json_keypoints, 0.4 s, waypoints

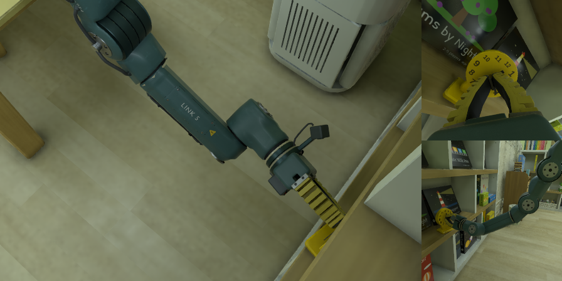R 569 22 94, 97 -24 0, -11 -45 89, 4. Base. Camera 515 -250 867, -25 30 -92, 78 63 0
{"arm": {"points": [452.2, 50.4, 94.0, 570.0, 27.4, 83.2, 567.4, 16.5, 104.5]}, "base": [0.0, 0.0, 0.000]}

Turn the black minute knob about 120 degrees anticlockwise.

{"arm": {"points": [452.0, 50.3, 93.9, 568.4, 21.3, 83.6, 568.7, 22.5, 104.1]}, "base": [-0.2, 0.0, 0.000]}
